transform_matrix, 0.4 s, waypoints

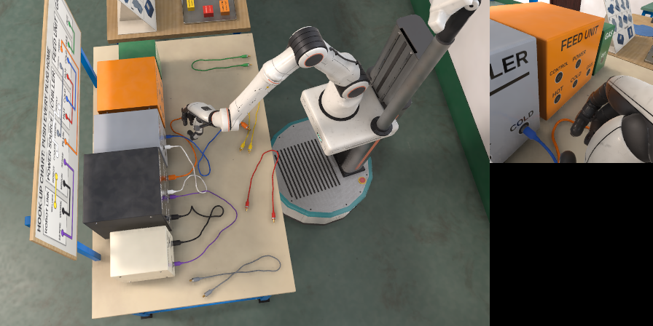R 691 -125 90, 46 4 -89, 10 -100 1, 12, tips 25 43 155, 25 91 156, 8 61 105, -14 57 94, -30 56 85. Base. Camera 763 695 1683, -15 -35 -93, -94 33 3
matrix: 0.883 0.097 0.460 0.691 0.089 -0.995 0.038 -0.125 0.462 0.008 -0.887 0.090; gripper: 0.012; thumb: 0.025 0.043 0.155; index: 0.025 0.091 0.156; middle: 0.008 0.061 0.105; ring: -0.014 0.057 0.094; little: -0.030 0.056 0.085
base: 0.000 0.000 0.000

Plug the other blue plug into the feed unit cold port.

matrix: 0.741 0.544 0.394 0.649 0.481 -0.839 0.253 -0.117 0.468 0.002 -0.884 0.095; index: 0.024 0.091 0.156; middle: 0.008 0.062 0.105; little: -0.030 0.056 0.084
